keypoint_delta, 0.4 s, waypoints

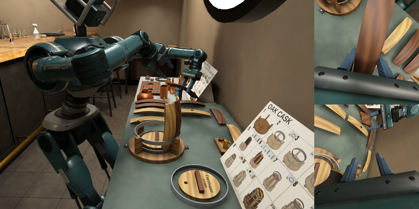R 50 209 952, 56 65 52, 51 -76 40, 46. L 167 360 1167, -38 87 -32, -51 9 86, 49. Base. Camera 531, 1 36 93, 100 -4 0

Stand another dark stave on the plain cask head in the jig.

R508515527507479528484468531 L475467453468453425487463464 B500500500
